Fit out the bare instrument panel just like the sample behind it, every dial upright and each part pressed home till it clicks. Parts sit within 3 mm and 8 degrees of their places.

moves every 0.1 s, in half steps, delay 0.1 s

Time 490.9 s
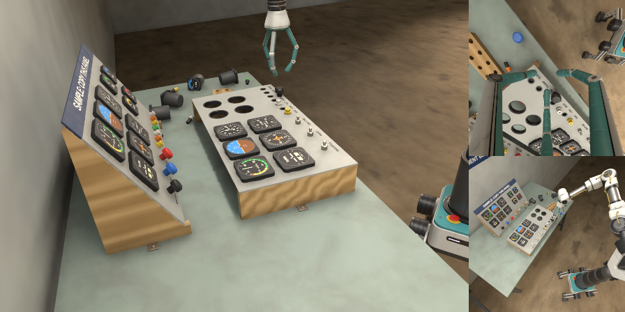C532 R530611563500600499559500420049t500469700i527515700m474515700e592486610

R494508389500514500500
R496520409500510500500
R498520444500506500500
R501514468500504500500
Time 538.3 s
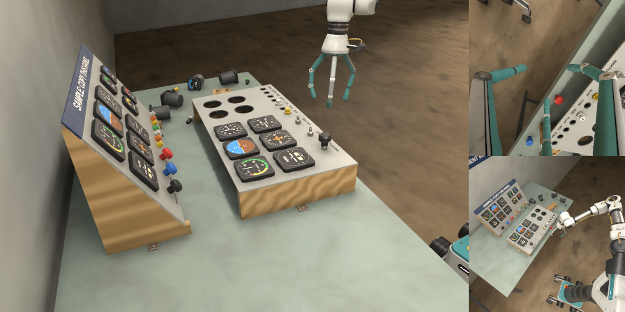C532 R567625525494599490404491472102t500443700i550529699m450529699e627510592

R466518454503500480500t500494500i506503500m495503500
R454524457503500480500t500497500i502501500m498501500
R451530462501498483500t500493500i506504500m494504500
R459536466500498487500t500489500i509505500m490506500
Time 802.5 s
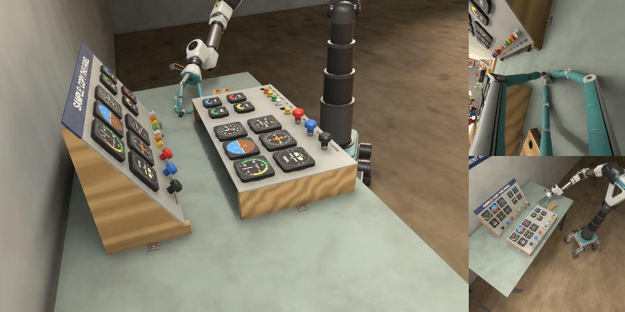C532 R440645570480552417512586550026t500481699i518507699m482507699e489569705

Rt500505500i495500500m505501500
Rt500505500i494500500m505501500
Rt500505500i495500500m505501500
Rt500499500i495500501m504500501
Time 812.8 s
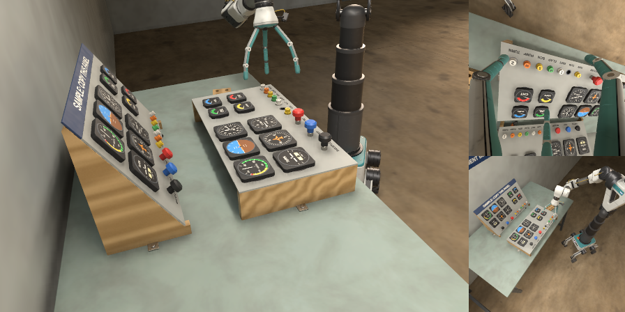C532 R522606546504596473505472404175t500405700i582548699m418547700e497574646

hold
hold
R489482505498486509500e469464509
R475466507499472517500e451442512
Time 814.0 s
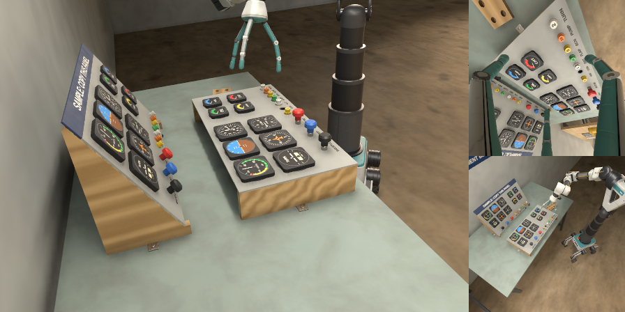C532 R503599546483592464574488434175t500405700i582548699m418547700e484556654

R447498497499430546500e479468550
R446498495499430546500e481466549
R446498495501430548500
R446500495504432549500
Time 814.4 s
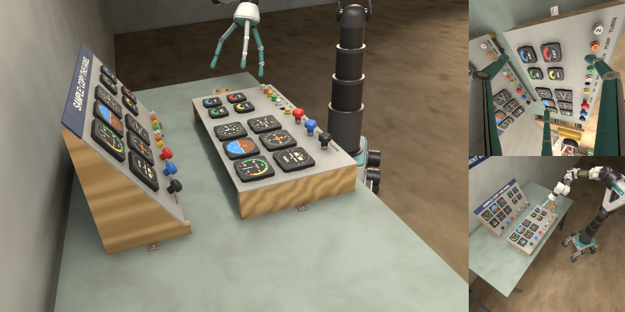C532 R494599544476586456594510468175t500405700i582548699m418547700e481551661

R446500495507434552500
R448500494509436553500
R448498494512436555500
R449498496514438554500
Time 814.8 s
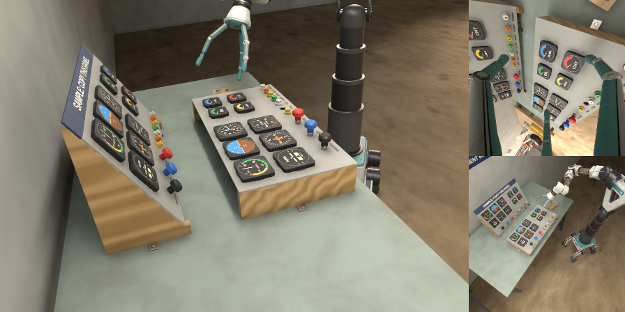C532 R484599542469581449592538504175t500405700i582548699m418547700e478545666

R449500496514440556500
R449500496515444558500
R453500495518446561500
R453500495519448563500
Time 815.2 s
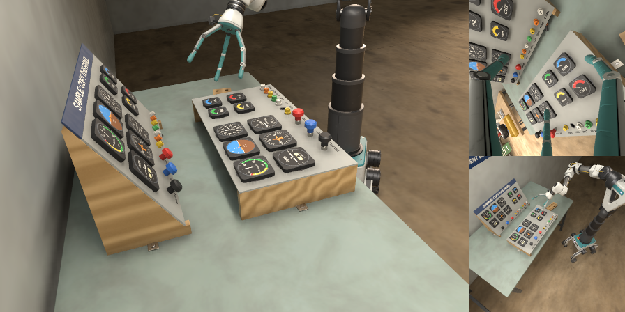C532 R475599541462574445569563536175t500405700i582548699m418547700e477541668

R455500495521448565500
R455500495521450565500
R455500495519452565500
R455502495519452565500
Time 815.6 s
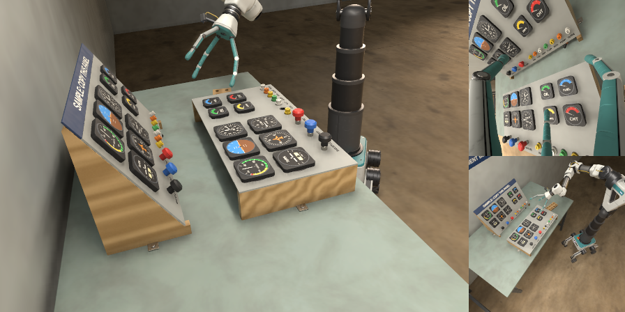C532 R467599540453565440530575558175t500405700i582548699m418547700e477540670

R453504497521452565500
R451504498521452565500
R451504496524454566500
R451508496524456566500
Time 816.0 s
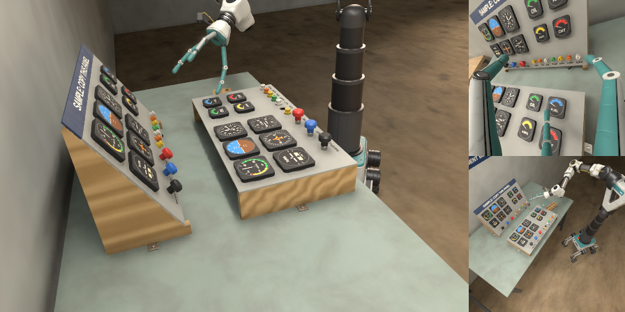C532 R458599538448554434485570569175t500405700i582548699m418547700e476538672

R450510494526458567500
R448514494526460567500
R448518492529462569500
R446520493529464571500
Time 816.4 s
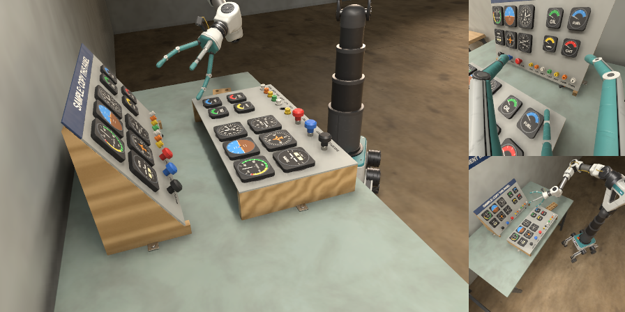C532 R449601537445544429446546570175t500405700i582548699m418547700e476538672

R445524491531466570500e502508485
R443526492532470572500e503512480
R443530490532472572500
R445536489532476572500
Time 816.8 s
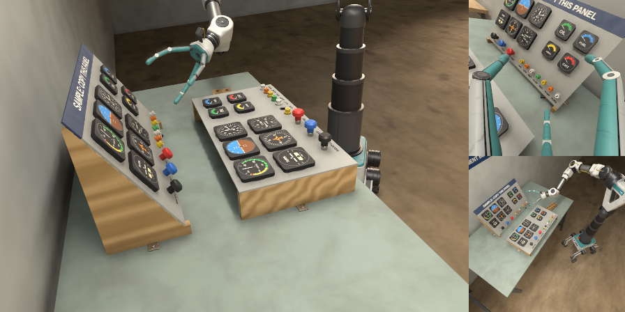C532 R439605535442533426423507563175t500405700i582548699m418547700e477540670

R443538490532478574500
R443540490532482574500
R443542490532482574500
R445540489530484573500
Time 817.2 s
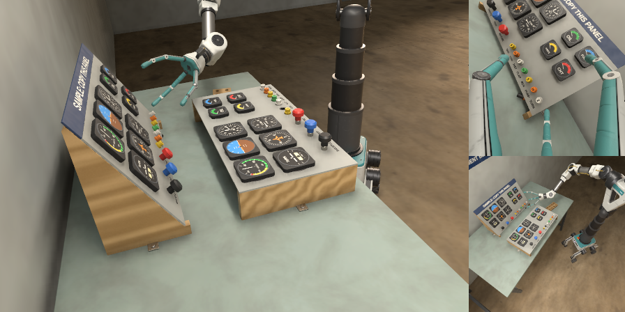C532 R429611533439522424422464551175t500405700i582548699m418547700e479547664

R449536490527486565500
R456532492523488556500
R463530494520490546500
R472532496517492537500
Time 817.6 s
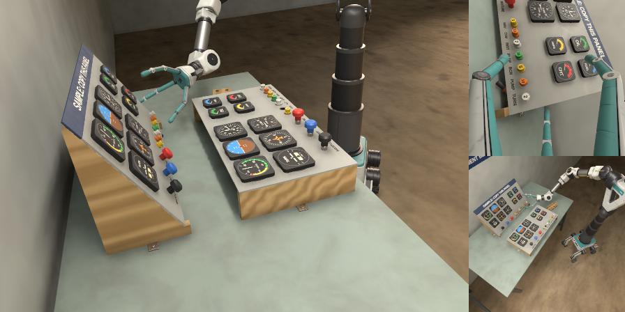C532 R421617531439512421437433539175t500405700i582548699m418547700e482552657

R482522497512494526500
R491512498506496515500
R496504501
R499500502501500504500
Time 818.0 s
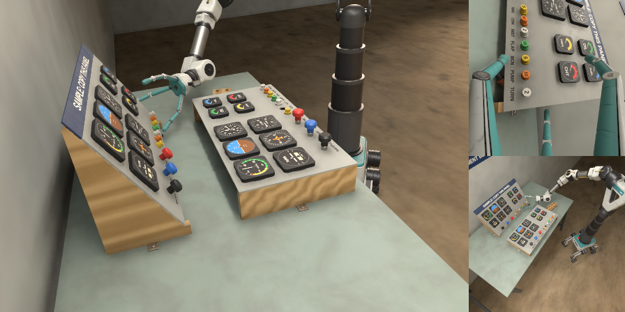C532 R418620530440508420444424534175t500405700i582548699m418547700e483555653

R502498501
hold
hold
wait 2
R505496503
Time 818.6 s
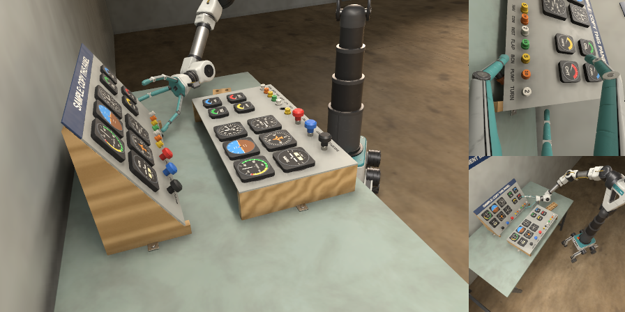C532 R418621530440508420445424533175t500405700i582548699m418547700e484555652

hold
R505494503
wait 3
R504510501
R504524501
R504538501
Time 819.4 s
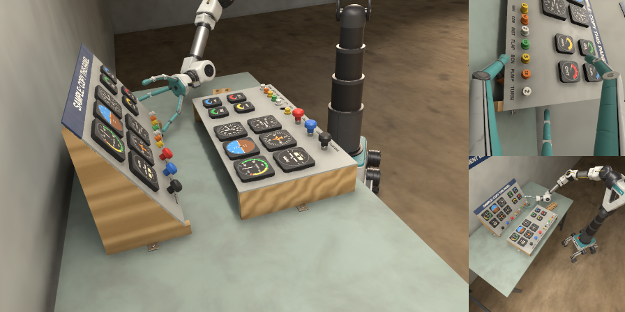C532 R418621530440508420445424533175t500405700i582548699m418547700e484556652

R502538501
R496528501
R492514500
R485502498
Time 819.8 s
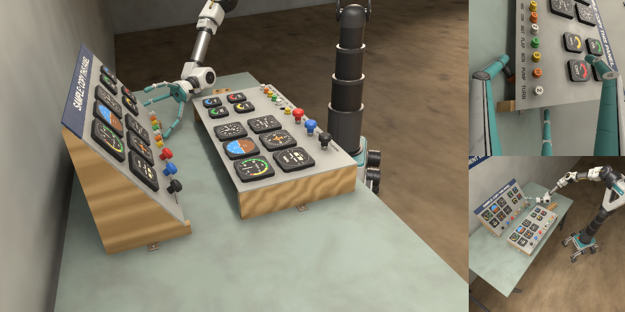C532 R417627530440508420445424534175t500405700i582548699m418547700e487560648

R485496498
R483494499
R483494499
R484494501
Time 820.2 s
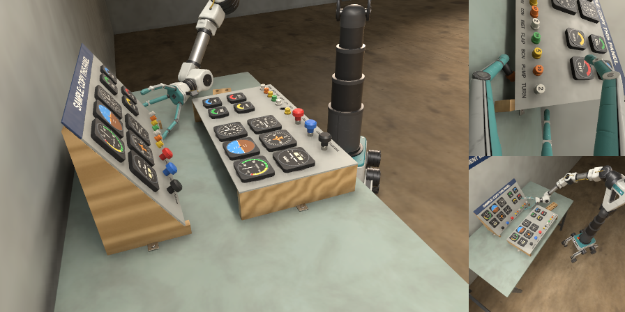C532 R414628529440508420445424533175t500405700i582548699m418547700e487560646

R487496506
R491496513
R495496518
R495496520
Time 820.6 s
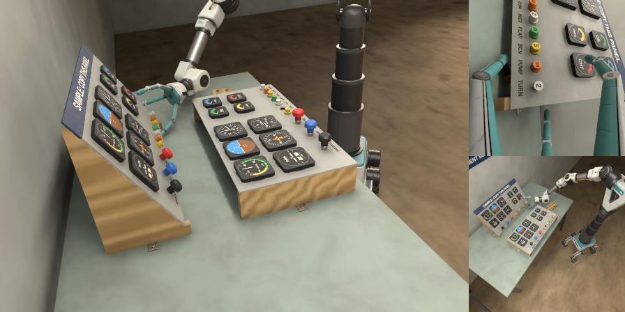C532 R412628530440508420445424533175t500405700i582548699m418547700e487560646

R498496521
R498496521
R498494521
R498494521
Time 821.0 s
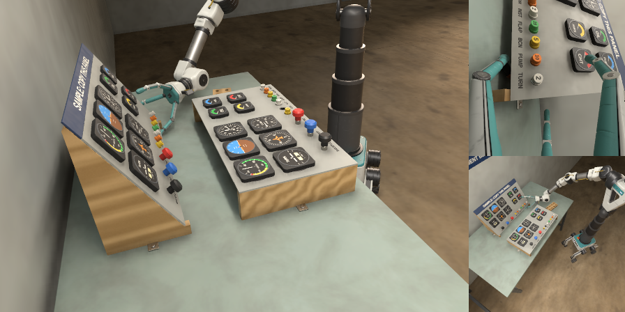C532 R411628533440508420445424533175t500405699i582548699m418547700e486559648

R500494523
R502496522
R502494522
R502494522
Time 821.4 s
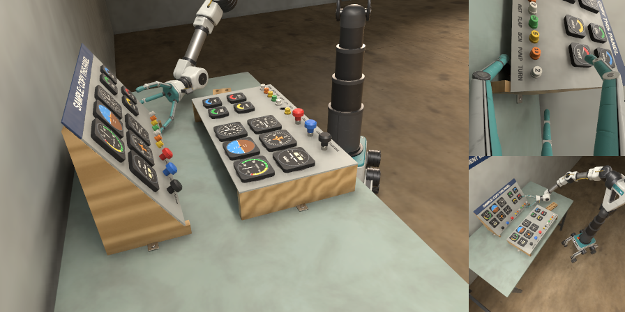C532 R410628537440508420445424533175t500405700i582548699m418547700e485558650

R504496522
R510496520
R514496519
R516494518
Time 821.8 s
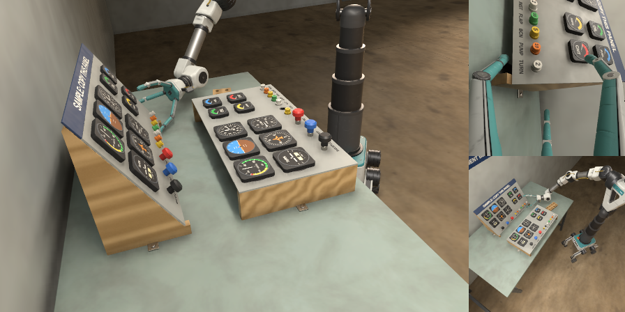C532 R410628540440508420445424533175t500405700i582548699m418547700e484557653

R519496515
R521496515
R522496512
R522494510
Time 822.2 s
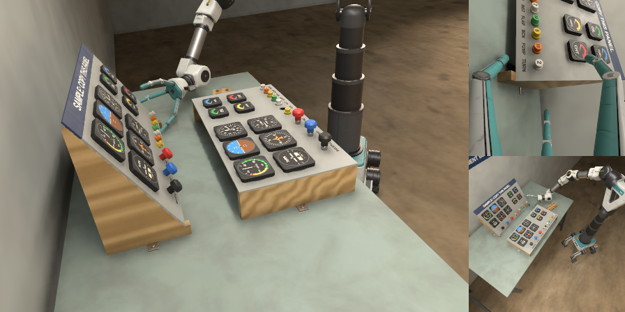C532 R413628542440508420445424533175t500405700i582548699m418547700e484556656

R523494508
R524496503
R524496503
R523496501
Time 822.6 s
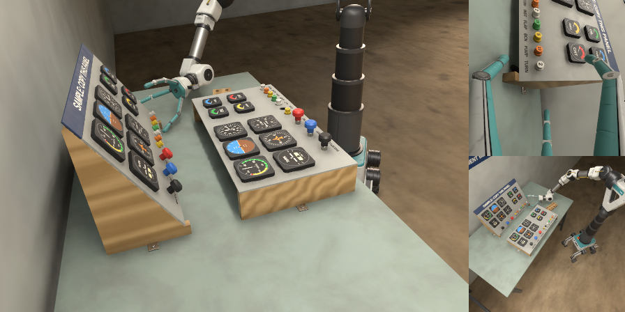C532 R416628543440508420445424533175t500405700i582548699m418547700e483556658

R523496500
R522496496
R523496493
R522492491
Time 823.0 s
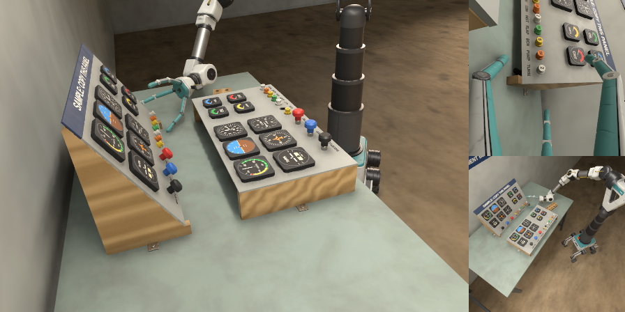C532 R419628543440508420445424533175t500405700i582548699m418547700e483556659

R521488492
R513476494
R506466498e489478505
R501458502
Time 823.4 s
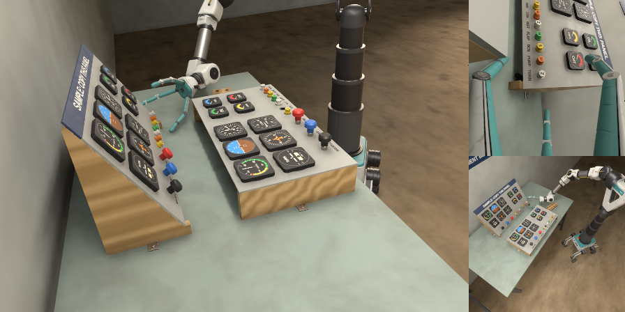C532 R421626541440508420445424533175t500405700i582548699m418547700e483555660

R499460504
R501470504
R501480504
hold
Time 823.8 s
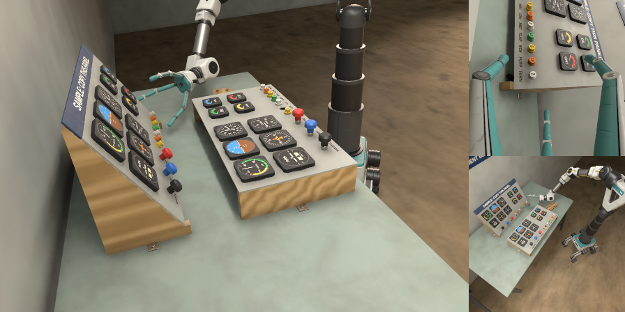C532 R421621542440508420445424533175t500405700i582548699m418547700e481551662

hold
hold
hold
Re497492488
R504496501e494484481
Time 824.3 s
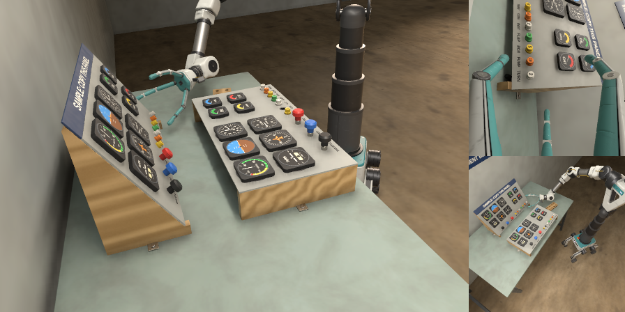C532 R421621542440508420445424533175t500405700i582548699m418547700e481551662

Re490476474
Re492474471
Re491474469
Re493474469
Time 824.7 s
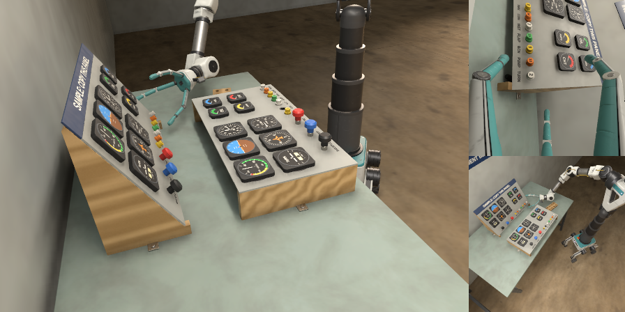C532 R421620542440508420445424533175t500405700i582548699m418547700e479546658

Re494476466
Re496476466
Re498476463
Re497476461
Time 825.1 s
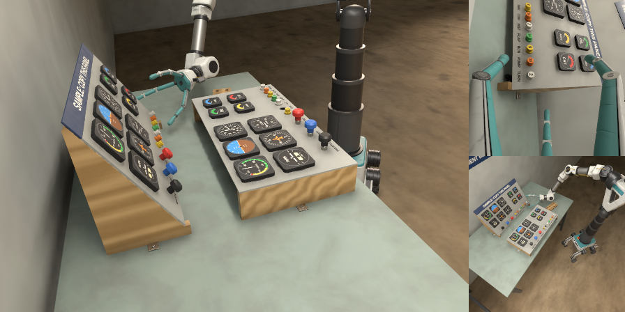C532 R421620542440508420445424533175t500405700i582548699m418547700e478542653

Re499476461
Re500480465
hold
R502496501
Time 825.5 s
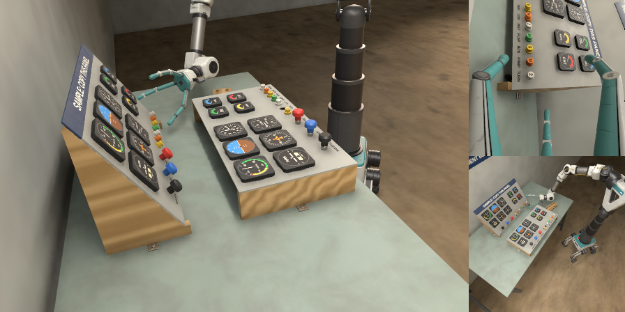C532 R421620542440508420445424533175t500405700i582548699m418547700e477538647

hold
hold
hold
R502504508496512493500t500501500i498498501m501499500
R503512516491524484500t500506502i491495503m508495503e508526506
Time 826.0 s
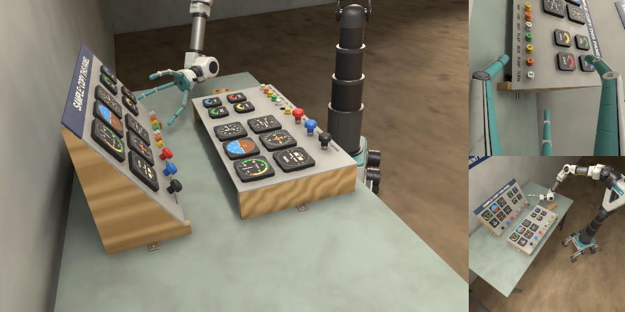C532 R421620542439508421445424534175t500405700i582547699m418547700e477538647

R502520522487534479500t500502500i498498500m501499500e510532505
R502522527484540475500t500502501i498499501m503499501
R502524527484540475500t500509502i490494503m511494503
R501522525484540475500t500503499i498499499m502499499
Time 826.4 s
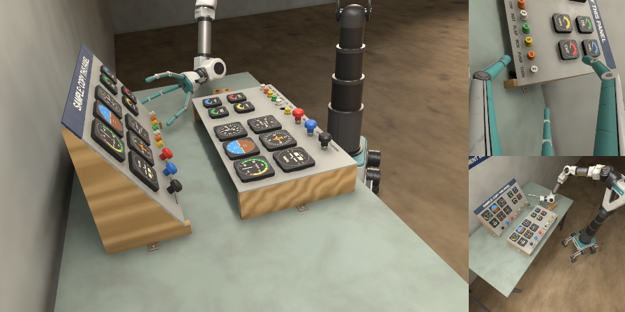C532 R420625546426512434444435551161t500411701i575543702m425543702e479543648

R499522523485540477500
R498522521486538479500t500497499i504503498m495503498
R496524514491528484500t500508502i491495502m509495502
R493522506495518489500t500503501i497498501m503498501
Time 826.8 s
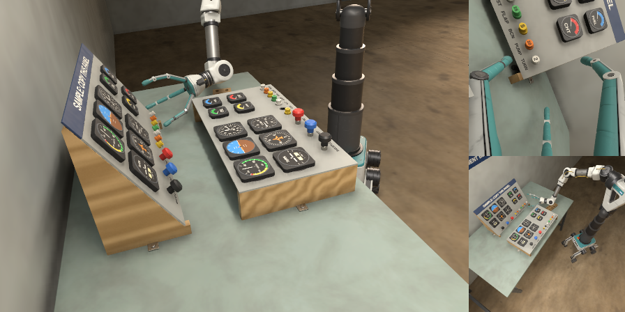C532 R418629551416517449449446567157t500414701i572542701m427543701e481546645

R491520498t500507501i491494502m509495502
R490520495t500496498i507504498m494503498
R488514489498502501500
R487508485499502502500
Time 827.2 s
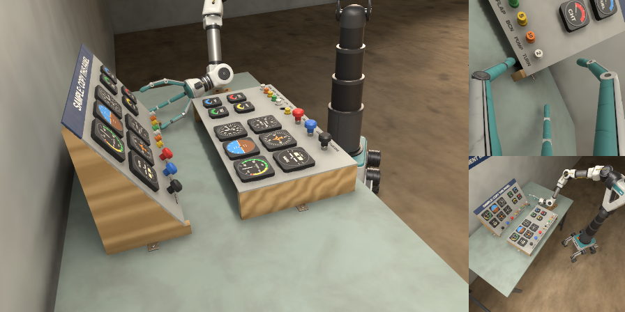C532 R416633550414519452450448569158t500414700i574543700m426542701e483549643

R484502482t500498500
R484498482499502502500
R483498484499502502500
R482498489498502501500
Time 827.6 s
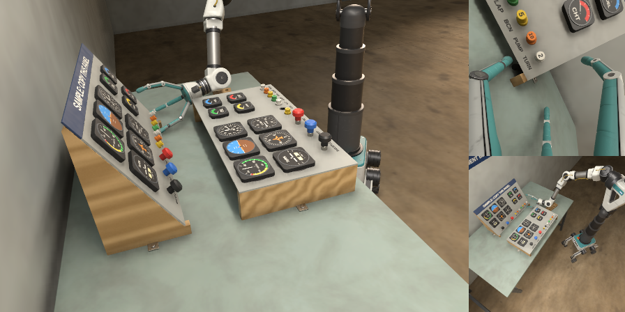C532 R413634547414517453451448570162t500412700i576544700m424543700e485552639

R481498491498504501500
R479498492
R479498492496502501500
R477498494496502501500
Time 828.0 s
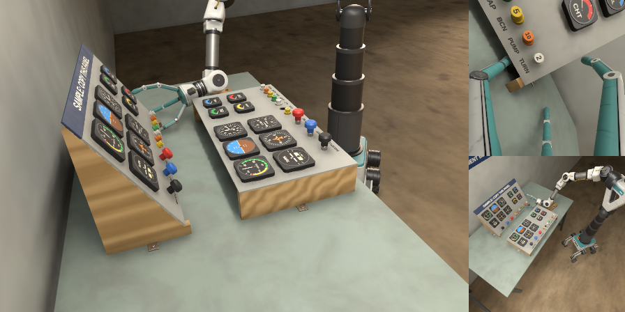C532 R409634545413516454453449572162t500412700i576544700m424543700e486554637

R479498494496502499500
R479498494
hold
R493496498500502500500
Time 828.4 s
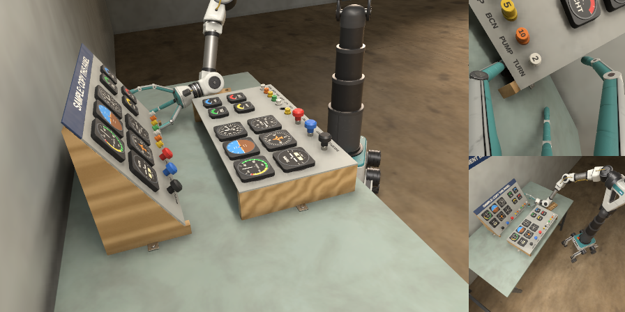C532 R405634544412516454453450573162t500412700i576544700m424543700e488555635

R500496500
hold
hold
R501494504501500502500
R500492508503498503500
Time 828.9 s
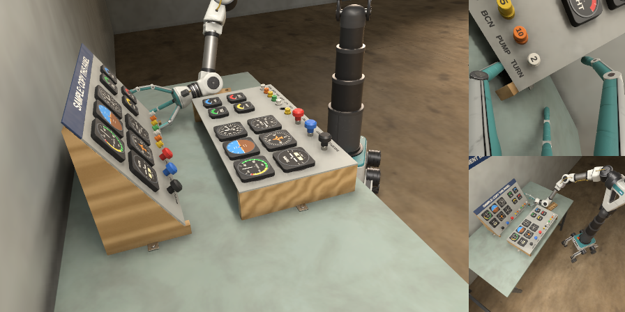C532 R405634544412516455454450573162t500412700i576544700m424543700e488555635

R499490511505498503500
R498490513507496502500
R498490513507498502500
R498490513507498504500
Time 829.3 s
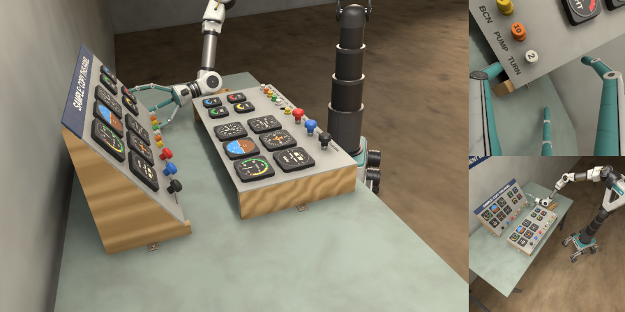C532 R404634545413516454453447571162t500412700i576544700m424543700e486554637

R500492513506498505500
R499492511505498503500
Rt500501500
R500494508502498501500t500502500
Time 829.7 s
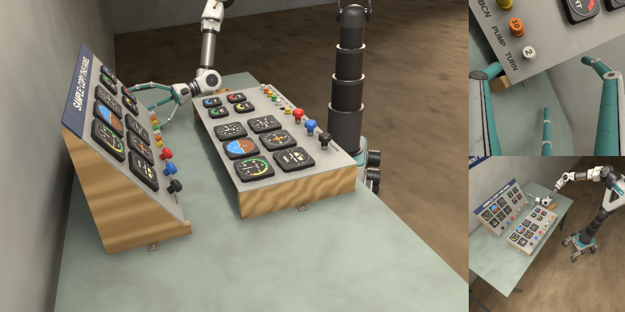C532 R404633547413516454453445569164t500410699i576544700m424543700e486553638

Rt500504501
Rt500504501
R500496506502500501500t500505501
hold
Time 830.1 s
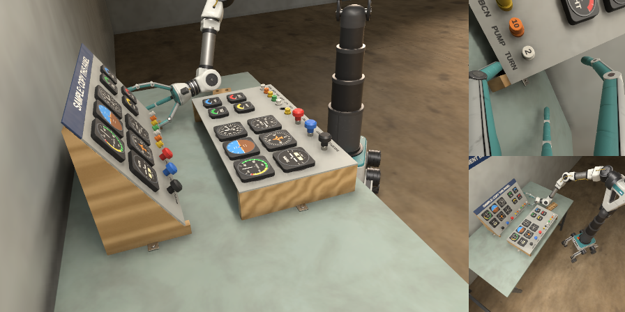C532 R404633547413516453453444569163t500410699i576544700m424543700e485553638

Rt500506502
hold
Rt500506502
Rt500507502
R502496508
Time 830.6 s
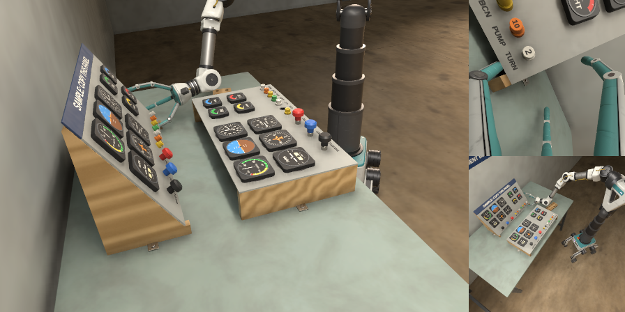C532 R404633547413516453453444569163t500411699i576544700m424543700e485553638

R507496508
R512496511
R515496510t500507501
R517496509t500506501
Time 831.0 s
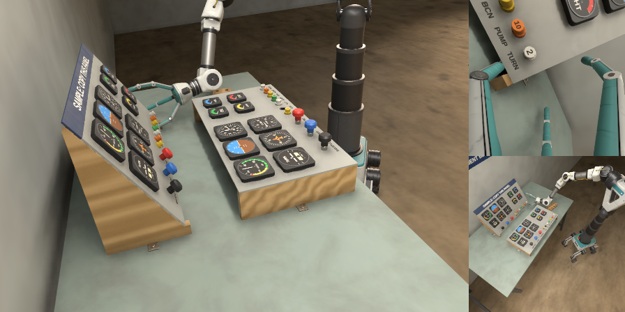C532 R406633547413516454453444569162t500413700i576544700m424543700e485552638

R518496511
R518496511502498501500
R520498511t500503501
R519498509502498499500
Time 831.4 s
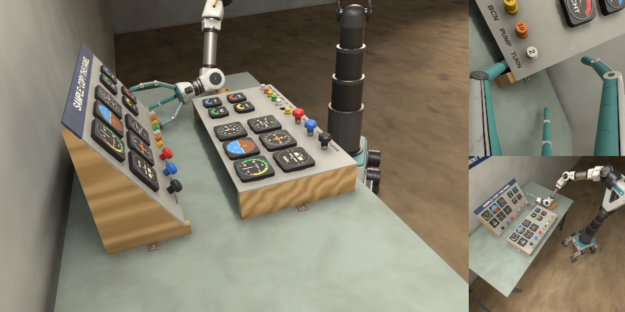C532 R408632548413516453453444568159t500416700i576544700m424543700e484552640

R521498508t500501500
R521498508t500500499e496494501
R521498508t500499500e496494501
R519496507502498499500t500499500e498494501
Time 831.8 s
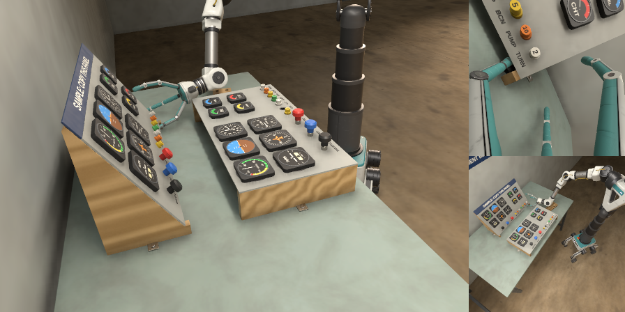C532 R411633549413516453453444568160t500416700i576544700m424543700e484551640

R518496505499498498500t500498500e499496502
R521496506t500498500
R521500506497498497500
R521498506497498497500
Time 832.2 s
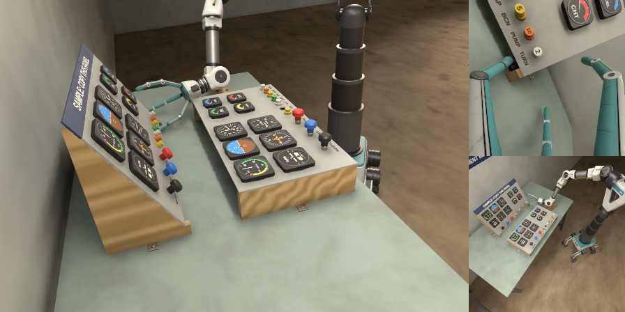C532 R414633550414517452451445568162t500413700i576544700m424543700e483549641

R519498507496496495500
R518496505498492494500
R515490502500488494500
R512486497503486495500
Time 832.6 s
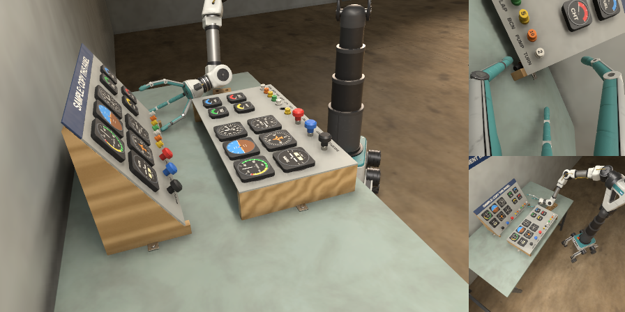C532 R416633550416519449447447566162t500413700i576544700m424543700e482548644

R508480491505484494500
R505474488505486496500
R502472487506486498500
R503476491506488498500
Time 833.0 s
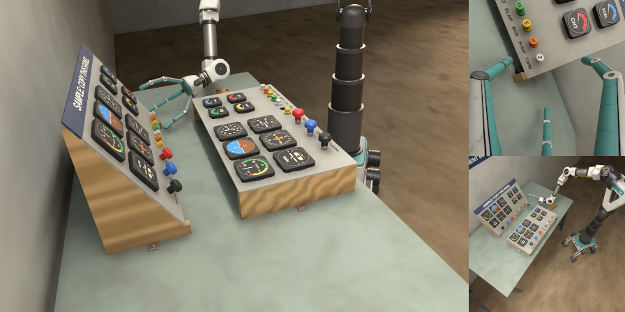C532 R417630548421523443441447561162t500413700i576544700m424543700e479543647

R502484493
R503488497
hold
hold
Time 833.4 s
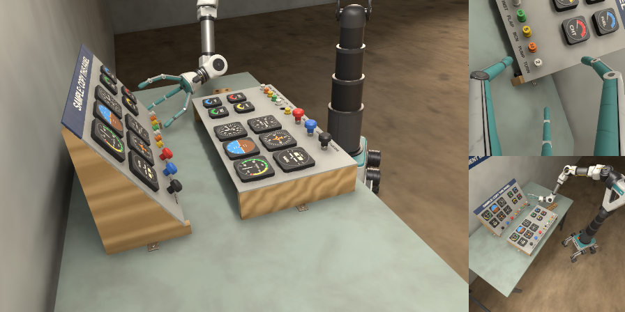C532 R418629547423524441439446557162t500413700i576544700m424543700e478541648

R502496501
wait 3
R502502501500502500500t500501500i498499500m501499500
R502510501498506499500i496498501m503499501
R502514501497508497500t500509502i487493503m512493503
R502516501497510497500t500503499i497498499m503499499
